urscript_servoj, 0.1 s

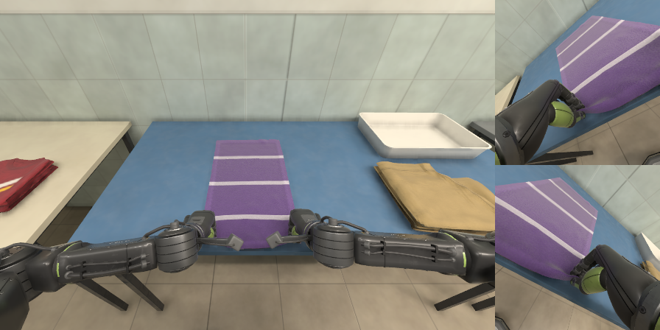R joints 58 49 -87 134 20 -85 88, 392 -132 796, 7 4 -100, 100 0 7, 0, tips 13 37 125, 21 51 126, 3 52 125, -13 47 122, -28 49 109. L joints 49 41 -77 134 16 -93 83, 387 103 797, 8 -4 -100, -100 -1 -8, 0, tips 16 -39 125, 22 -54 127, 5 -53 125, -13 -47 122, -28 -49 109. Torso joints 353. Base. Head 0 42. Camera 104 0 1328, 74 0 -67, 0 -100 0
servoj([1.0174, 0.8505, -1.5117, 2.3461, 0.3470, -1.4823, 1.5289]) # right
rq_move(255) # right
set_thumb([0.013, 0.037, 0.125]) # right
set_index([0.021, 0.051, 0.126]) # right
set_middle([0.003, 0.052, 0.125]) # right
set_ring([-0.013, 0.047, 0.122]) # right
set_little([-0.028, 0.049, 0.109]) # right
servoj([0.8485, 0.7210, -1.3461, 2.3328, 0.2740, -1.6181, 1.4431]) # left
rq_move(255) # left
set_thumb([0.016, -0.039, 0.125]) # left
set_index([0.022, -0.054, 0.127]) # left
set_middle([0.005, -0.053, 0.125]) # left
set_ring([-0.013, -0.047, 0.122]) # left
set_little([-0.028, -0.049, 0.109]) # left
set_torso([0.353])
set_base([0.000, 0.000, 0.0000])
set_head([-0.0015, 0.7322])

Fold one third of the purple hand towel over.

servoj([1.0146, 0.8517, -1.5136, 2.3419, 0.3495, -1.4773, 1.5281]) # right
set_thumb([0.021, 0.079, 0.101]) # right
set_index([0.019, 0.026, 0.113]) # right
set_middle([0.004, 0.042, 0.119]) # right
set_ring([-0.013, 0.048, 0.122]) # right
set_little([-0.028, 0.050, 0.109]) # right
servoj([0.8464, 0.7203, -1.3466, 2.3271, 0.2803, -1.6148, 1.4424]) # left
set_thumb([0.021, -0.081, 0.100]) # left
set_index([0.019, -0.027, 0.113]) # left
set_middle([0.005, -0.042, 0.119]) # left
set_ring([-0.013, -0.048, 0.122]) # left
set_little([-0.027, -0.049, 0.109]) # left
set_base([0.000, 0.000, -0.0001])
set_head([-0.0016, 0.7302])
